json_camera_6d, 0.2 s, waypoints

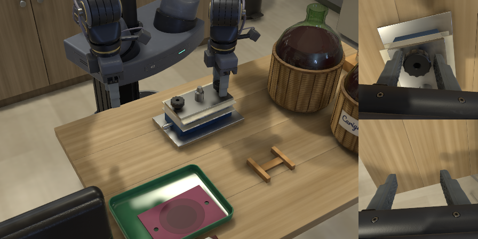R -160 -61 1082, 1 76 65, 31 61 -72, 61. L 111 -91 1242, 0 76 65, 25 63 -74, 44. Camera 835, 0 -76 -65
{"right": {"position": [-0.160, -0.061, 1.082], "rotation": [0.950, -0.207, 0.232, 0.311, 0.615, -0.725], "gripper": 0.061}, "left": {"position": [0.111, -0.091, 1.242], "rotation": [0.968, -0.161, 0.191, 0.250, 0.627, -0.737], "gripper": 0.044}}

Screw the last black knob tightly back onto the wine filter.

{"right": {"position": [-0.160, -0.061, 1.082], "rotation": [0.950, -0.207, 0.232, 0.311, 0.615, -0.725], "gripper": 0.061}, "left": {"position": [0.112, -0.091, 1.242], "rotation": [0.716, -0.452, 0.532, 0.698, 0.464, -0.545], "gripper": 0.044}}
